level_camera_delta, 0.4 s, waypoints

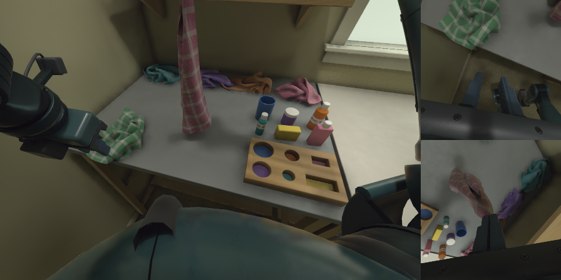R -45 20 429, -10 93 36, -59 -35 73, 1. L -236 258 206, -8 94 33, 99 12 -10, 28. Base. Head -14 48. Camera 1227, 0 75 66, 100 0 0

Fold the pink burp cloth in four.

R503445485501525518499 L500500500 B500500500
